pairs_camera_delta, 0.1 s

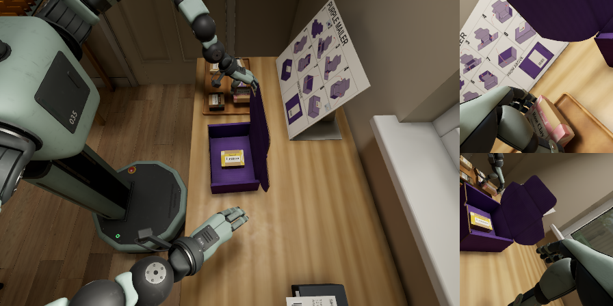R -17 167 512, 25 27 93, 72 -70 1, 81, tips 12 -10 103, 18 90 104, 3 90 105, -11 90 102. L 52 -223 843, 3 48 88, -100 5 1, 72, tips 12 3 104, 18 -81 105, 3 -82 105, -11 -81 102. Base. Camera 1476, 0 -48 -88

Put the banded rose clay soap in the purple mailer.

R: position x=-1 y=+0 z=+0 thumb thumb_x=+0 thumb_y=+0 thumb_z=+0 index index_x=+0 index_y=+0 index_z=+0 middle middle_x=+0 middle_y=+0 middle_z=+0 ring ring_x=+0 ring_y=+0 ring_z=+0 | L: position x=-10 y=-9 z=-37 rotation rx=+0.1 ry=-0.1 rz=+0.0 grip=-15 thumb thumb_x=+0 thumb_y=-17 thumb_z=+1 index index_x=+0 index_y=+8 index_z=+1 middle middle_x=+0 middle_y=+4 middle_z=+0 ring ring_x=+0 ring_y=+4 ring_z=+0 | base forward=+0 left=+0 turn_left=+0.0
